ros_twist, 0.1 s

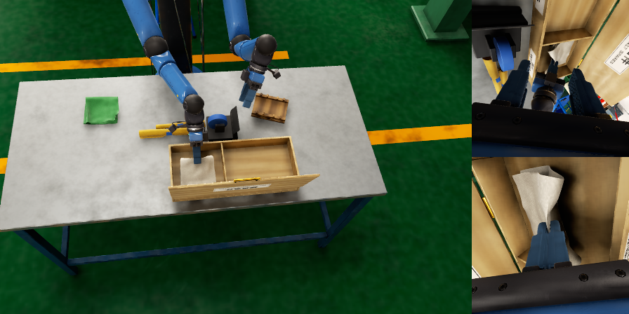R 797 -3 921, 65 -3 -76, -75 4 -66, 4. L 654 200 1079, 51 -37 -78, 84 1 54, 54. Base. Camera 1534 -88 2312, -46 15 -88, 18 98 8

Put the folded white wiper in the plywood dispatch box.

right_twist: {linear: {x: -0.021, y: 0.001, z: -0.023}, angular: {x: 0.01, y: 0.09, z: 0.00}}
right_gripper: {position: 0.000}
left_twist: {linear: {x: 0.000, y: 0.000, z: 0.000}, angular: {x: 0.00, y: 0.00, z: 0.00}}
left_gripper: {position: 0.054}
cmd_vel: {linear: {x: 0.000, y: 0.000}, angular: {z: 0.00}}
